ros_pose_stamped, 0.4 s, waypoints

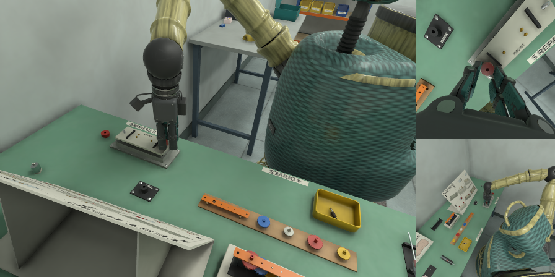R 546 113 888, 1 0 -100, -9 -100 0, 27. Camera 514 632 1329, -12 -76 -64, -99 10 6
pose: {position: {x: 0.5460, y: 0.1133, z: 0.8885}, orientation: {x: -0.999, y: 0.045, z: -0.003, w: 0.000}}
gripper: {position: 0.0275}

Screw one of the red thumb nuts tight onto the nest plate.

pose: {position: {x: 0.5736, y: 0.1170, z: 0.8884}, orientation: {x: -0.999, y: 0.045, z: 0.000, w: 0.002}}
gripper: {position: 0.0272}
